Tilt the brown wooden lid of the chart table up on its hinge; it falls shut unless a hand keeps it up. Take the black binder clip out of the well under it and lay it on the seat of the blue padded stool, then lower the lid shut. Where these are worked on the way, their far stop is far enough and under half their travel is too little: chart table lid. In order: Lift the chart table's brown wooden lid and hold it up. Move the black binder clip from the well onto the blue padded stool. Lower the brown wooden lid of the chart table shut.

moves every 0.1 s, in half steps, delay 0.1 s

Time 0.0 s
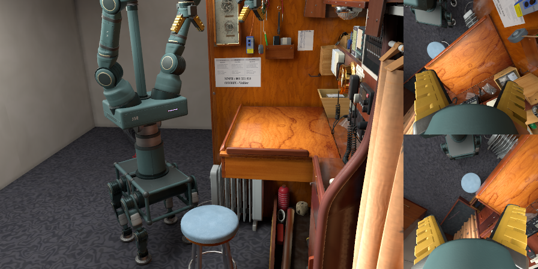C520 R483529632500600500585500553087e403493658 L561526716500600500585500553087e484491749

hold
R500504500 L500506500
R500518500e500518500 L500518500e500518500
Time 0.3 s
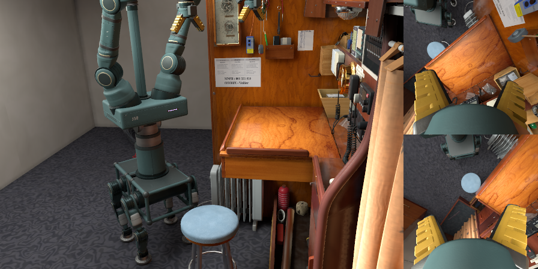C520 R483529632500600500585500553087e403493658 L561526716500600500585500553087e484491749

R500534500e500536500 L500534500e500536500
R499550498e500548500 L500548500e500548500
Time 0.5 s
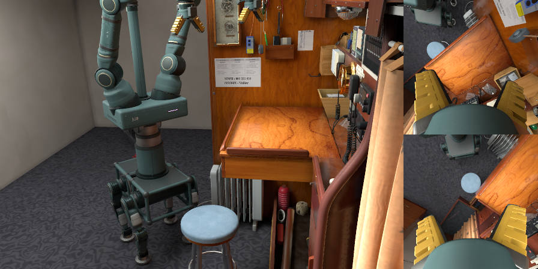C520 R482531632500600500585500553087e403494658 L561528716500600500585500553087e484492749

R502556499e497544499 L502556499e498544501
R500550500e499542498 L500550500e498542501
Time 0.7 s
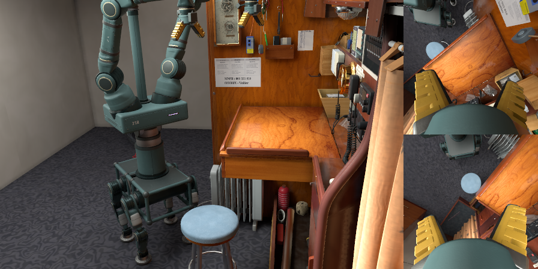C520 R483537632500600500585500553087e403499658 L561533716500600500585500553087e484497749

R498544501e500542500 L498544501e500542500
R500540500e500542500 L500540500e500544500
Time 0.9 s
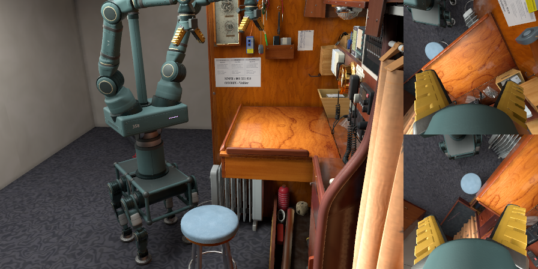C520 R483542632500600500585500553087e403503658 L561539716500600500585500553087e484501749

R500542500e500544500 L500542500e500544500
R500540500e500544500 L500542500e502544499
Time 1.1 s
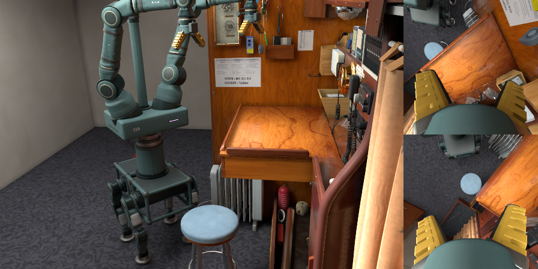C520 R483546632500600500585500553087e403507658 L561543716500600500585500553087e484506749

R500530500e503544501 L500532500e502544499
R500514500e503528501 Le502528499
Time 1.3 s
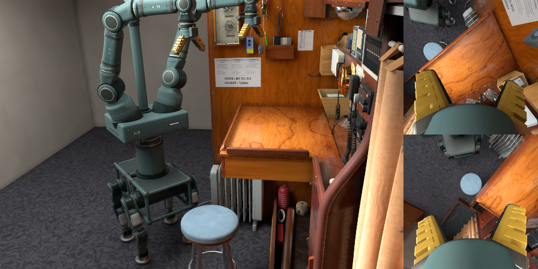C520 R483550632500600500585500553087e403512658 L561547716500600500585500553087e484510749

hold
hold
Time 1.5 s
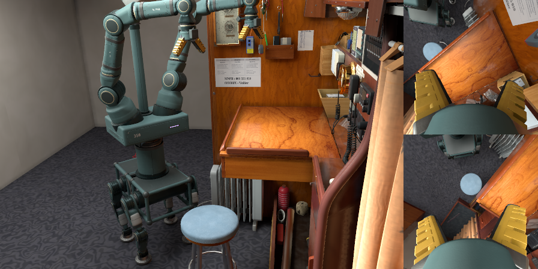C520 R483551632500600500585500553087e403516658 L561548716500600500585500553087e484514749

hold
hold
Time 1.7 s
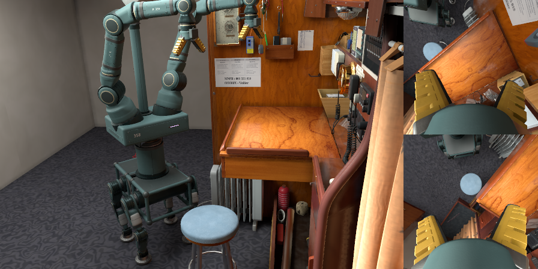C520 R482551632500600500585500553087e403515658 L561548716500600500585500553087e484514749

R503520498501504494500
R506542494502510489500
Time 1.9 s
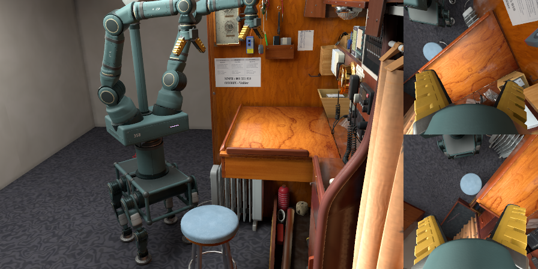C520 R483551632500600500585500553087e403515658 L561548716500600500585500553087e484514749

R510570489503514482500
R514590489504518476500
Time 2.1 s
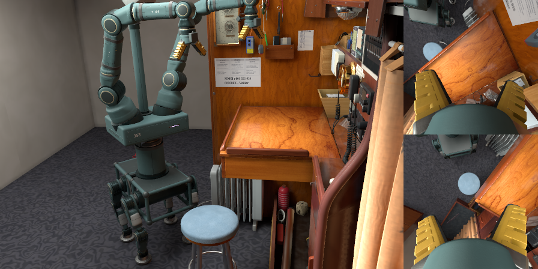C520 R483557631505600501587495549087e402515658 L561548716500600500585500553087e484514749

R517602489505522473500
R518604487505524471500
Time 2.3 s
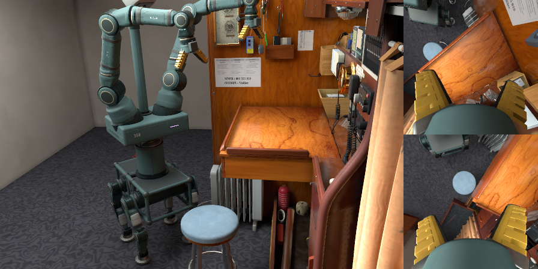C520 R485567630514599502589487543087e399515657 L561548716500600500585500553087e484514749

R518606487504522469500
R519608486504522469500
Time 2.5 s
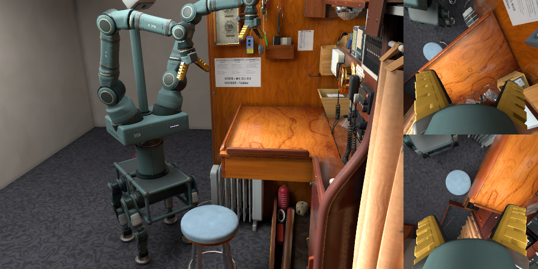C520 R487577629524597502591477535087e397515656 L561548716500600500585500553087e484514749

R520606487505524471500
R521606484505524471500
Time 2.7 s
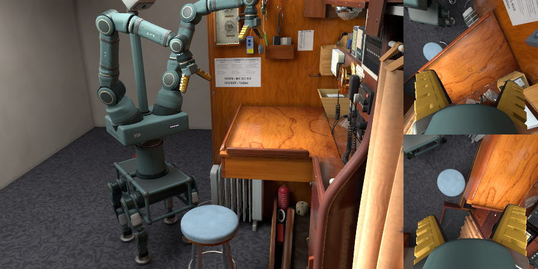C520 R489588627534594501590467528087e397515654 L561548716500600500585500553087e484514749

R522608486504524469500
R524606485504524469500
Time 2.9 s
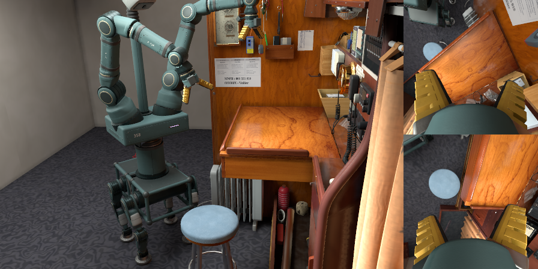C520 R492602625546589499588455517087e400517650 L561548716500600500585500553087e484514749

R525606487504524469500
R528606485503522472500
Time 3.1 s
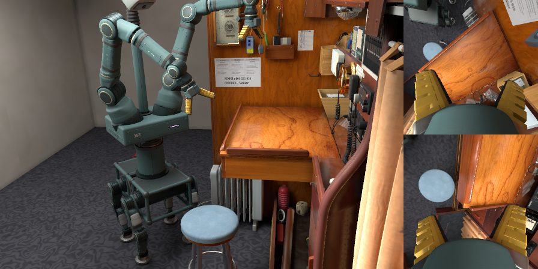C520 R494610624553585497585448511087e401519648 L561548716500600500585500553087e484514749

R530604484503522472500
R534604483504522469500
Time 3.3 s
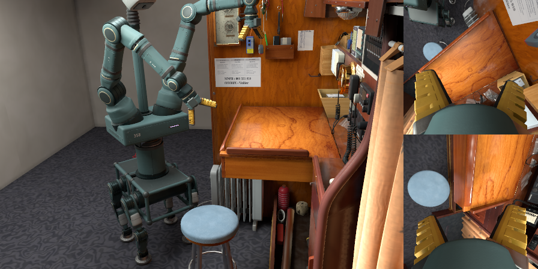C520 R496621623560580494580440504087e406523643 L561548716500600500585500553087e484514749

R537596484505522471500
R541588486505522473500
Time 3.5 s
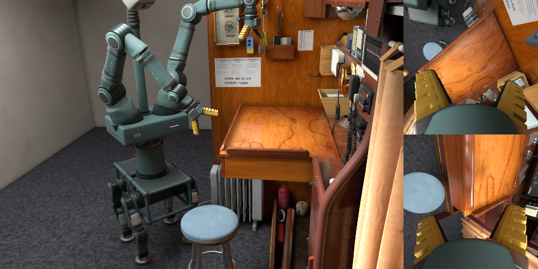C520 R500631621568573490573432497087e410530634 L561548716500600500585500553087e484514749

R537566488502516477500
R529544494502510485500
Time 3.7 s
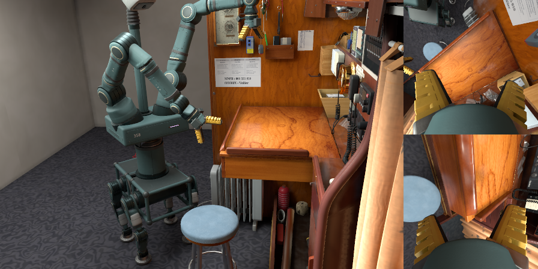C520 R504640620573567486567426490087e415539627 L561548716500600500585500553087e484514749

R516522495502506492500
hold
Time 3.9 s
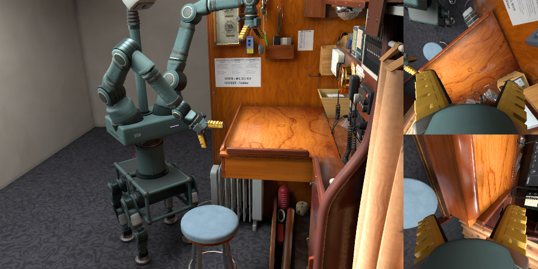C520 R506644619575564484563423488087e417545623 L561548716500600500585500553087e484514749

hold
hold
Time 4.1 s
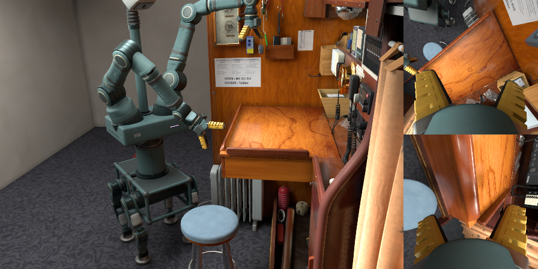C520 R507644619575564483562423487087e418546622 L561548716500600500585500553087e484514749

hold
L500504500
L498514497500502504500
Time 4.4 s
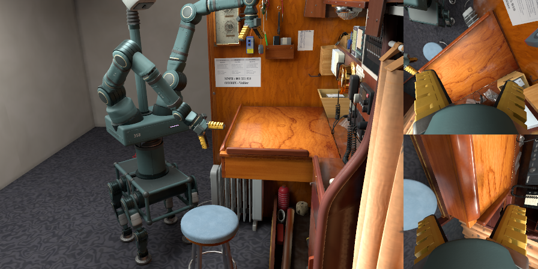C520 R507644619575564484562423487087e418546622 L561548716500600500585500553087e484514749

L497528492501506509500
L494544487502508515500
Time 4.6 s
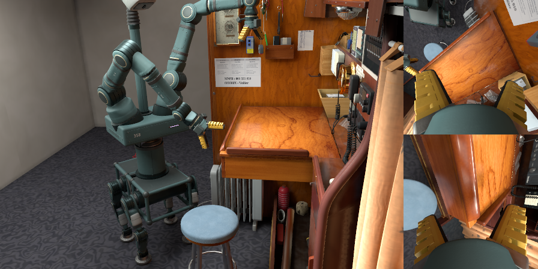C520 R507644619575564484562423487087e418546622 L560550716498600500585502552087e484514749

L490558485503510519500
L484570482502512525500
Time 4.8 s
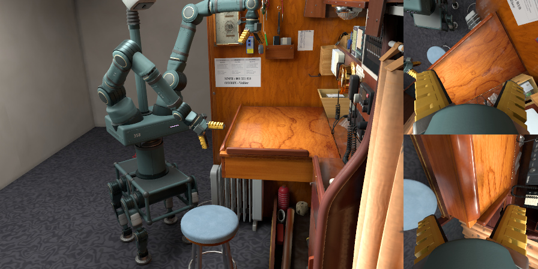C520 R507644619575564484562423487087e418546622 L560555714493600501587506550087e486514748

L477580479501514528500
L472586478503514531500
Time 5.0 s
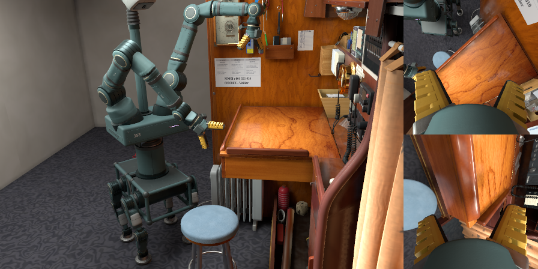C520 R507644619575564484562423487087e418546622 L558562712484599502588514546087e488515746

L464592480502514534500
L459588488502510537500e527510471
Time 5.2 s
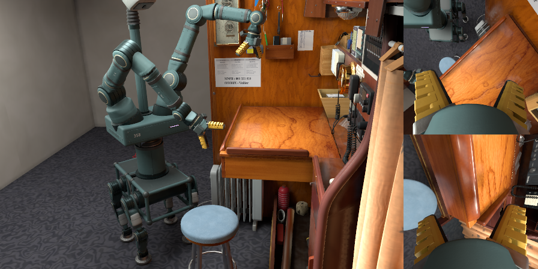C520 R507644619575564484562423487087e418546622 L555571710473596504588523541087e491516745

L460576500501502535500e521508470
L460564508498494534500e518506472
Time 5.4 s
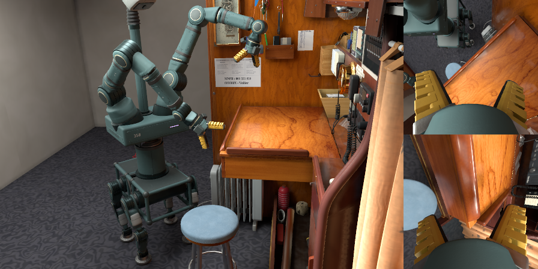C520 R507644619575564484562423487087e418546622 L551579709462592505586533539087e494517742

L468556520496486531500e516506480
R501500502 L478540528495480527500e511504488
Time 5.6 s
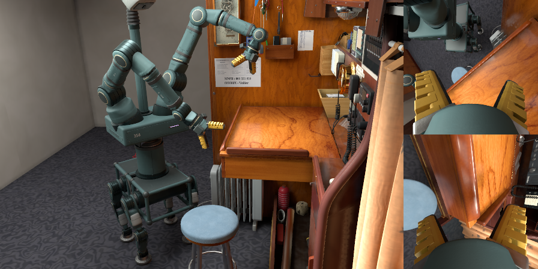C520 R507644619575564484562423487087e418546622 L547586710450587503580544541087e496518739

L476536529495476527500e512506485
L475538528495476527500e513506480
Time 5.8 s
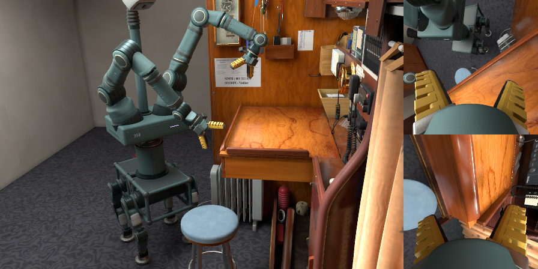C520 R507644619575564484562423487087e418546622 L544590713442582498572552546087e498518738

L470550524495480529500e521510466
L461562520496484531500e530516446
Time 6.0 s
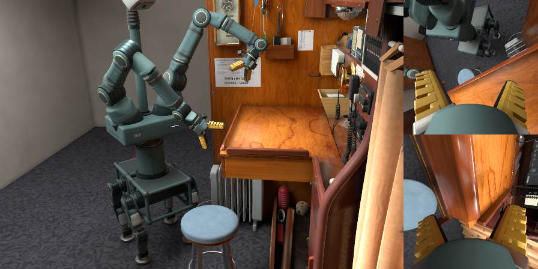C520 R507644619575564484562423487087e418546622 L542595716435576491563559551087e499519736

L452570518497488533500e534526427
L449568516496490531500e535532414
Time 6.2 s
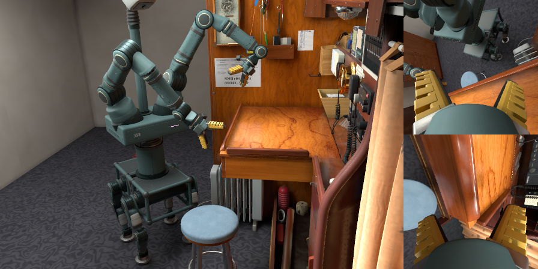C520 R507644619575564484562423487087e418546622 L537601718427567486552567553087e502520731

L449560516494488525500e531536410
L451550517496486517500e525538409
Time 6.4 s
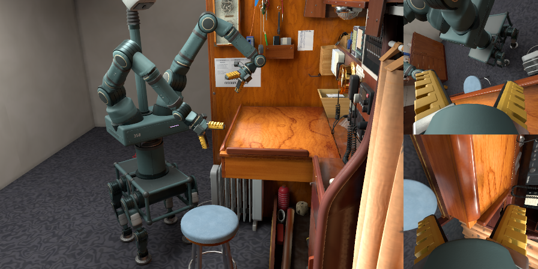C520 R507644619575564484562423487087e418546622 L532608719421559483543573553087e506524722

L454540517498484511500e518540408
L457530515499484506500e512544410
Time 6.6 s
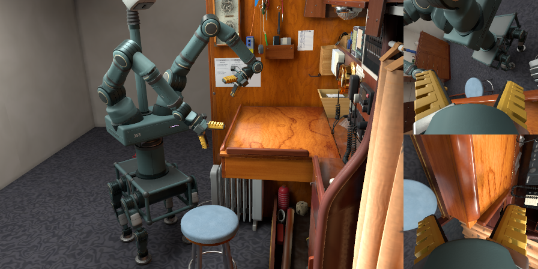C520 R507644619575564484562423487087e418546622 L526614722419554476535576555087e509530708

L464522514501484497500e504544412
L468516513502484492500e498546414
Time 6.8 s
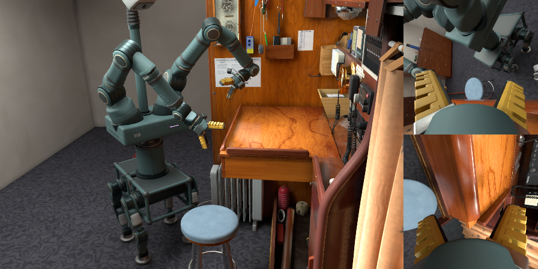C520 R507644619575564484562423487087e418546622 L523616723420553472532577556087e510532704

L471512511501486487500e494546419
L478508509503488482500e491546425
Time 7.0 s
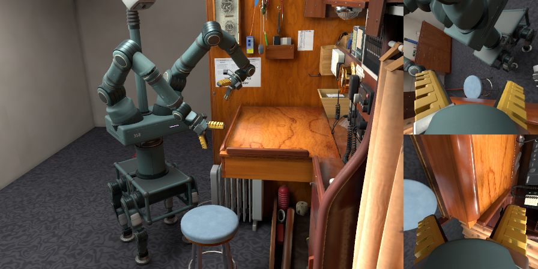C520 R507644619575564484562423487087e418546622 L519618724424556468531575558087e510536695

R500500500 L481502507503490479500e486544429
L484500505504492476500e484544434
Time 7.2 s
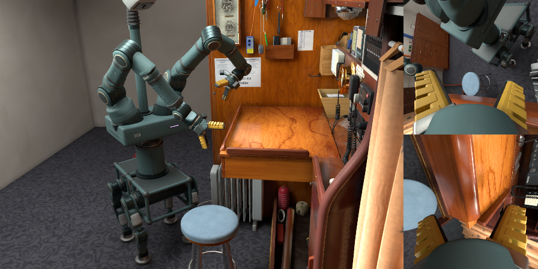C520 R507644619575564484562423487087e418546622 L517618725430562465534572560087e509541687

L489498505505496473500e480542439
L492496503505498473500e480540446
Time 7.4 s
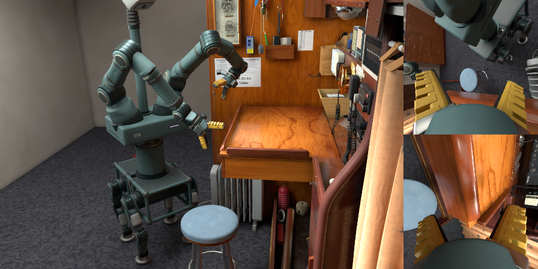C520 R507644619575564484562423487087e418546622 L516618725436568464538568562087e507545681

L494496502505500473500e479536452
L496496500504502476500e480532461
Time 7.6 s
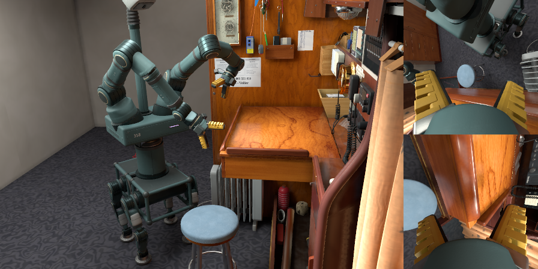C520 R507644619575564484562423487087e418546622 L515618726443575465545563563087e505549675

L497494499503502479500e481528467
L497494499504502481500e484526470
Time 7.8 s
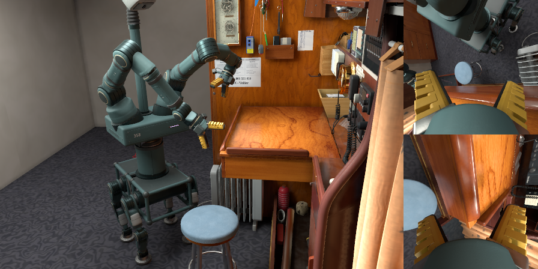C520 R507644619575564484562423487087e418546622 L515617726450580467550558564087e503553671

L497496499504502483500e488520477
L500498500502504489500
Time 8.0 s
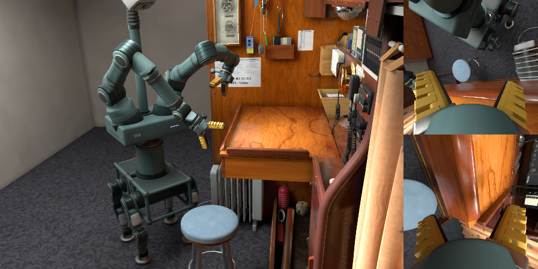C520 R507644619575564484562423487087e418546622 L514616726455584469555553565087e501555667

L500498500502502492500e494512490
hold
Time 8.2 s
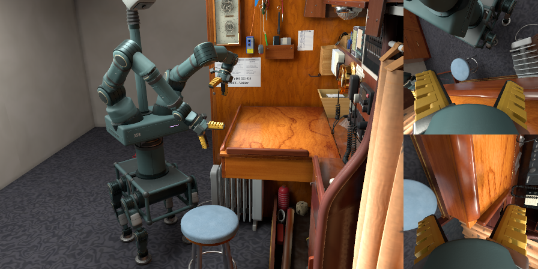C520 R507644619575564484562423487087e418546622 L514616726458585470557551564087e500557666

hold
hold
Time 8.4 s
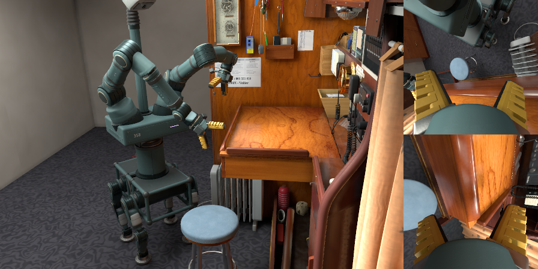C520 R507644619575564484562423487087e418546622 L514616725459586470558550565087e500558665

R515514498499500498500
R531528492
